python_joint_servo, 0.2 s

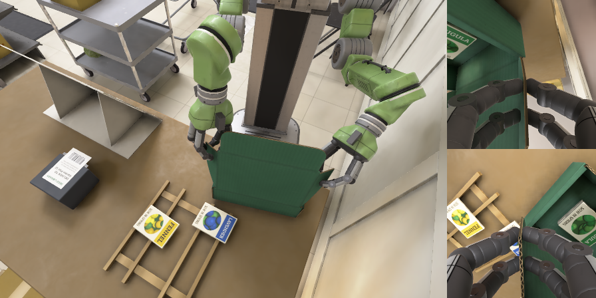R joints -8 8 60 55 53 -143 -67, 606 -138 970, 24 -1 -97, -61 77 -16, 0, tips 18 -6 146, 18 7 146, -18 8 146, -18 -5 146. L joints 8 -18 52 83 58 -90 -110, 606 143 939, 66 -42 -62, 62 77 14, 0, tips 18 9 144, 18 -5 143, -18 -6 143, -18 8 143. Torso joints 681. Base. Camera 902 -30 1460, -53 -13 -84, -24 97 0
right.servo_j([-0.133, 0.148, 1.052, 0.969, 0.931, -2.489, -1.167])
right.gripper.move(0.000)
right.move_thumb(0.018, -0.006, 0.146)
right.move_index(0.018, 0.007, 0.146)
right.move_middle(-0.018, 0.008, 0.146)
right.move_ring(-0.018, -0.005, 0.146)
left.servo_j([0.142, -0.312, 0.911, 1.447, 1.018, -1.573, -1.921])
left.gripper.move(0.000)
left.move_thumb(0.018, 0.009, 0.144)
left.move_index(0.018, -0.005, 0.143)
left.move_middle(-0.018, -0.006, 0.143)
left.move_ring(-0.018, 0.008, 0.143)
torso.move(0.681)
base.move(0.000, 0.000, 0.000)

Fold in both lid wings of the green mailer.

right.servo_j([-0.146, 0.100, 1.101, 0.958, 0.922, -2.466, -1.005])
right.move_thumb(0.019, 0.007, 0.139)
right.move_index(0.018, -0.013, 0.136)
right.move_middle(-0.018, -0.012, 0.136)
right.move_ring(-0.018, 0.015, 0.135)
left.servo_j([0.061, -0.404, 0.904, 1.538, 0.818, -1.415, -1.765])
left.move_thumb(0.018, 0.001, 0.140)
left.move_index(0.018, 0.005, 0.138)
left.move_middle(-0.018, 0.005, 0.137)
left.move_ring(-0.018, -0.006, 0.137)
